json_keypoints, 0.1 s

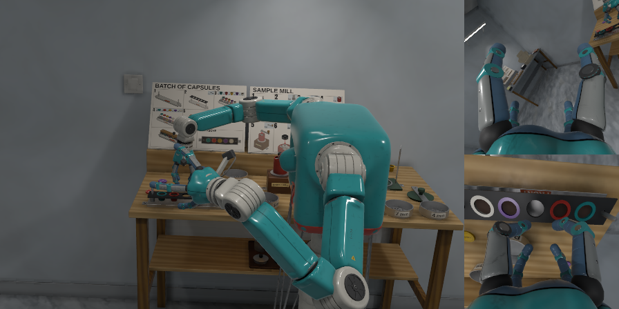R 504 -343 89, 2 -2 -100, 77 -63 3, 48, tips 0 -31 123, 30 0 123, 0 31 123, -31 0 123. L 416 376 385, 72 -69 -7, -69 -72 2, 126, tips 0 73 123, 73 0 123, 0 -73 123, -73 0 123. Base. Camera 250 1540 844, 4 -95 -32, -100 -5 4
{"right": {"points": [501.8, -341.1, 209.3, 477.7, -321.9, 88.5, 530.2, -364.7, 90.2], "thumb": [0.0, -30.6, 123.3], "index": [30.5, 0.0, 122.6], "middle": [0.0, 30.6, 122.9], "ring": [-30.7, 0.0, 122.9]}, "left": {"points": [330.2, 459.5, 393.6, 365.7, 323.7, 386.5, 467.0, 429.0, 383.0], "thumb": [0.0, 72.7, 123.1], "index": [72.8, 0.0, 123.1], "middle": [0.0, -72.8, 123.1], "ring": [-72.8, 0.0, 123.1]}, "base": [0.0, 0.0, 0.000]}

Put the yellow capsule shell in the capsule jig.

{"right": {"points": [454.7, -366.6, 213.1, 428.8, -345.3, 93.0, 482.2, -386.7, 93.1], "thumb": [0.0, -30.7, 123.3], "index": [30.6, 0.0, 122.6], "middle": [0.0, 30.4, 122.9], "ring": [-30.9, 0.0, 123.6]}, "left": {"points": [330.1, 459.6, 393.5, 365.7, 323.9, 386.5, 466.8, 429.2, 383.0]}, "base": [0.1, 0.0, 0.000]}
